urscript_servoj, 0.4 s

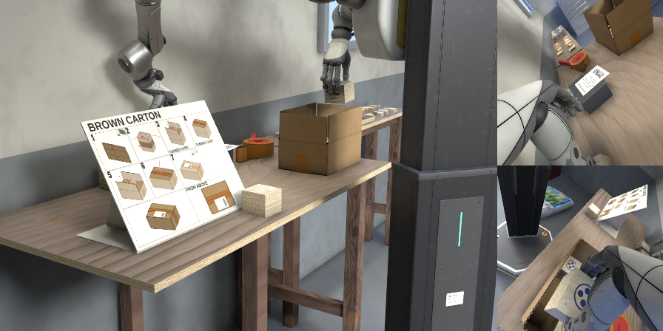R joints 56 29 -51 108 84 -95 -49, 533 -21 261, 16 -20 -97, -62 74 -26, 69, tips 12 10 134, 25 94 136, 7 95 136, -11 94 131. L joints 49 92 -84 92 141 -32 -73, 494 564 162, -3 2 -100, -67 75 3, 78, tips 11 -4 133, 25 -98 135, 7 -98 136, -11 -98 131. Torso joints 842. Base. Camera -1324 840 485, 93 -27 -24, -28 -96 0
servoj([0.9815, 0.5090, -0.8839, 1.8878, 1.4669, -1.6598, -0.8538]) # right
rq_move(86) # right
set_thumb([0.012, 0.010, 0.134]) # right
set_index([0.025, 0.094, 0.136]) # right
set_middle([0.007, 0.095, 0.136]) # right
set_ring([-0.011, 0.094, 0.131]) # right
servoj([0.8582, 1.6028, -1.4658, 1.5980, 2.4676, -0.5637, -1.2812]) # left
rq_move(64) # left
set_thumb([0.011, -0.004, 0.133]) # left
set_index([0.025, -0.098, 0.135]) # left
set_middle([0.007, -0.098, 0.136]) # left
set_ring([-0.011, -0.098, 0.131]) # left
set_torso([0.842])
set_base([0.000, 0.000, 0.0000])

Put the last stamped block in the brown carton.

servoj([0.9783, 0.5093, -0.8828, 1.8893, 1.4648, -1.6604, -0.8548]) # right
rq_move(123) # right
set_thumb([0.010, 0.029, 0.132]) # right
set_index([0.024, 0.084, 0.135]) # right
set_middle([0.007, 0.089, 0.135]) # right
set_ring([-0.011, 0.089, 0.131]) # right
servoj([0.6501, 1.4888, -1.2339, 1.2593, 2.5709, -0.7656, -1.5159]) # left
rq_move(65) # left
set_index([0.024, -0.098, 0.135]) # left
set_torso([0.844])
set_base([0.000, 0.000, -0.0004])
